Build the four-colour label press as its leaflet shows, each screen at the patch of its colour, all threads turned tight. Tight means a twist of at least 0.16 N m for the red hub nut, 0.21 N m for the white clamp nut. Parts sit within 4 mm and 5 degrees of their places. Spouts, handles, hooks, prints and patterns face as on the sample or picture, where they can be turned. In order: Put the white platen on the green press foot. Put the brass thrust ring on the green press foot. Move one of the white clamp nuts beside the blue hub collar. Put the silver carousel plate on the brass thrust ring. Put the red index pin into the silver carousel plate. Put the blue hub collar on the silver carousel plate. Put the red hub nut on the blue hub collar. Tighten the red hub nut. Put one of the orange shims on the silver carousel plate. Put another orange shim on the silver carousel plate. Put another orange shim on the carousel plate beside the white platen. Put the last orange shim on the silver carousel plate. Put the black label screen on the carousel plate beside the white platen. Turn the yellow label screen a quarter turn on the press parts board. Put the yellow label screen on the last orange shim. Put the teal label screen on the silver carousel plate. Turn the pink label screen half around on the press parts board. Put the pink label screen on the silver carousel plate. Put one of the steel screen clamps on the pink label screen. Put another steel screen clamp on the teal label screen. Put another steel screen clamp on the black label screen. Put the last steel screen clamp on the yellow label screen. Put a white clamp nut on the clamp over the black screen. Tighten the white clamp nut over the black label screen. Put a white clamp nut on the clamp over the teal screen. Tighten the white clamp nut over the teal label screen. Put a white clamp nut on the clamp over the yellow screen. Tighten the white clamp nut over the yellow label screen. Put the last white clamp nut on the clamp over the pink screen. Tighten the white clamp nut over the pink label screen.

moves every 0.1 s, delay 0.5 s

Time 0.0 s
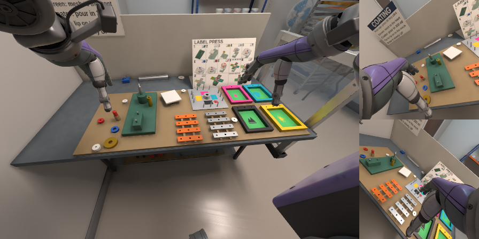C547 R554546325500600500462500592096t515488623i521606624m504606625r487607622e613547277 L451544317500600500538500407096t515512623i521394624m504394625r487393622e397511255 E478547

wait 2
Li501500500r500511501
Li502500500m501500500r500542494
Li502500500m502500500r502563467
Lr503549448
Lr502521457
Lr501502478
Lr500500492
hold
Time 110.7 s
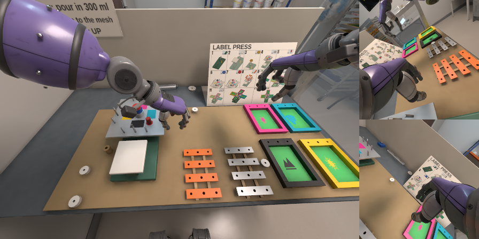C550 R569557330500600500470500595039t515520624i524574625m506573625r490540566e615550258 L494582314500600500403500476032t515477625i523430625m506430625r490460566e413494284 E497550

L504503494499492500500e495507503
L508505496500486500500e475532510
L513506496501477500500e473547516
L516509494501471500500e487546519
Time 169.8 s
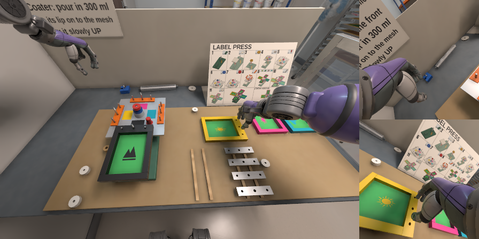C550 R565597332502600498510502600039t515520624i524574625m507574625r490541566e618530260 L407557368500600501478500402038t515480625i524426625m506426626r490459566e391510271 E498550

R500501500500464501500e497497509
R500502500500464501500
R500502501500464501500
R499503500500464501500
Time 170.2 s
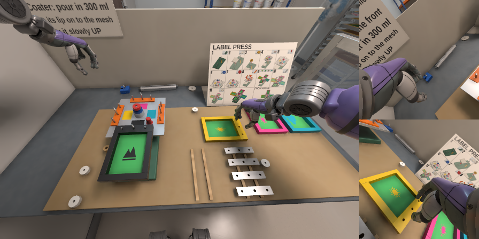C550 R565596332502600499460502591039t515520624i524574625m507574625r490541566e620530254 L407557368500600501478500402038t515480625i524426625m506426626r490459566e391510271 E497550

R499503500500465501500
R499504500500467500500
R499504500500473500500
R500503500500480500500
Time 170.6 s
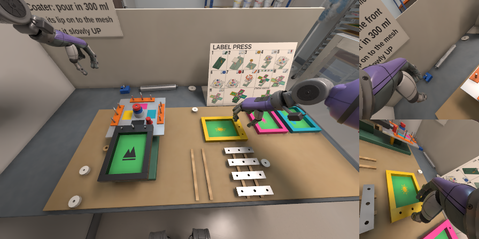C550 R565596332501600500420501561039t515520624i524574625m507574625r490541566e619529257 L407557368500600501478500402038t515480625i524426625m506426626r490459566e391510271 E497550

R500501499500488500500
hold
R500500500
hold
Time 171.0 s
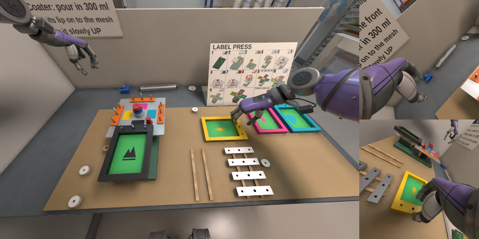C550 R565598332500600500401500514039t515520624i524574625m507574625r490541566e615532266 L407557368499600501478500402038t515480625i524426625m506426626r490459566e391510271 E497550

R500502501
R500508501500501500500
R500514501500501499500e498501502
R500515500500501499500e498501503
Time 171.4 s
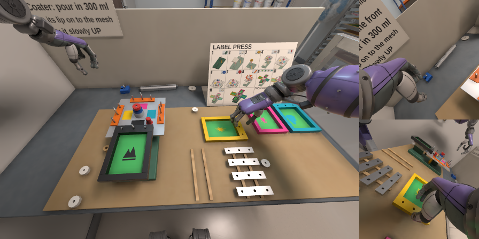C550 R565599332500600500400500495039t515520624i524574625m506574625r490541566e612533270 L407557368500600501478500402038t515480625i524426625m506426626r490459566e391510271 E497550

R500512500t500503500i500498500m500497500
R501510499t500508500i500492500m500491500
R501508500t500508500i500491500
R500505500t500508499i500497500m500497499
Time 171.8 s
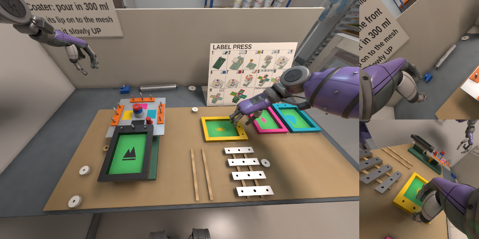C550 R565601332500600500400500496039t515520624i524574625m506574625r490541566e612533270 L407557368500600500478500402038t515480625i524426625m506426626r490459566e391510271 E498550

Rt501516495i499495498m499494496r500500497
R500501500t502526491i498490497m499489495
Rt503526490i498488496m499487495r500500497
Rt503526491i499486496m500485495r500500497
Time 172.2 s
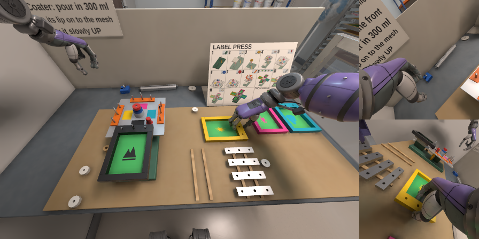C550 R565606332500600500400500496029t515525624i524569625m507569626r490541566e611534271 L407557368500600501478500402038t515480625i524426625m506426626r490459566e391510271 E497550

hold
Rr500500497
Rm499486495r500501497
hold
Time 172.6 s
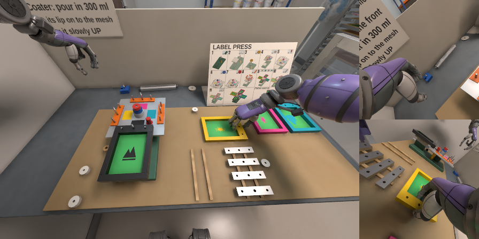C550 R565607332501600500400501496025t515529624i523568625m506568625r490541563e611535271 L407557368500600501478500402038t515480625i524426625m506426626r490459566e391510271 E497550

R500498500t502527490r500501498
R500488500
R499474501r500501498
R496459501
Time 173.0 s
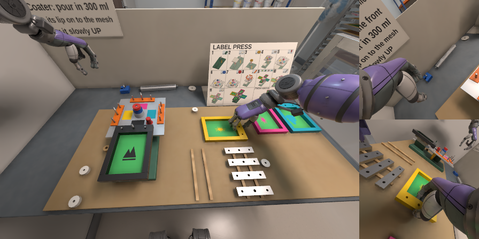C550 R565607332500600500400501496024t516528624i524567625m507567625r490541560e611535271 L407557368500600501478500402038t515480625i524426625m506426626r490459566e391510271 E497550

R490451500
R477451500500500501500e499482503
R464459500e495483508
R454464501e489486516
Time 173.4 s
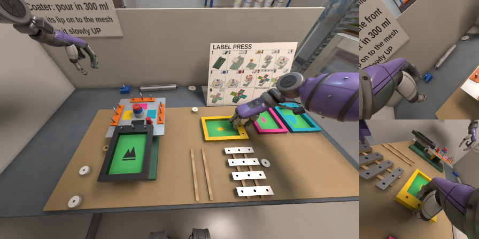C550 R565604332501600500400501496024t515528624i524568625m507568625r490542557e611534271 L407557368500600500478500402038t515480625i524426625m506426626r490459566e391510271 E497550

R450470501e485489520
R448474501e483488521
R446478500e479489524
R445481500e477490524
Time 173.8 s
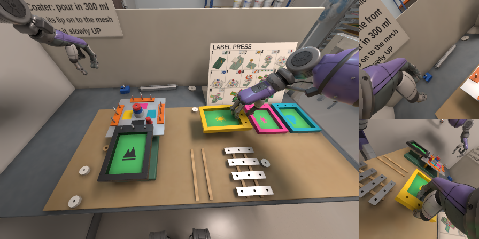C550 R558585332500600501400500496024t515529624i524568625m507568625r490543556e612528270 L407557368500600500478500402038t515480625i524426625m506426626r490459566e390510271 E497550

R445482501500499502500e474489524
R444484501
R443486501
R443489500e465491524
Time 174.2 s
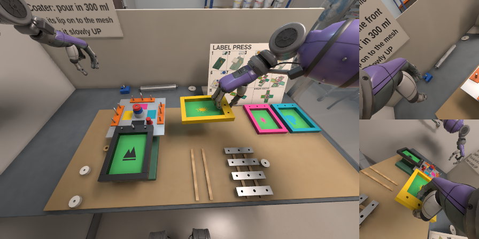C550 R537573332501600500400501496024t515529624i524568625m507568625r490543556e607523277 L407557368499600500478500402038t515480625i524426625m506426626r490459566e391510271 E497550

R443488500e461488522
R443489500e459490520
R443491501e458492517
R441494501e453494516
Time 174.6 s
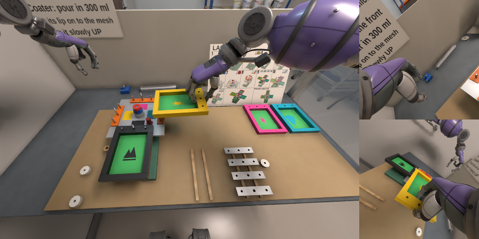C550 R514566333500600500400500495024t515529624i524568625m507568625r490543556e595519288 L407557368499600501478500402038t515480625i524426625m506426626r490459566e391511271 E497550

R443495501e452495513
R443496500500500502500e452499510
R443498500e449499507
R443503500e446502504
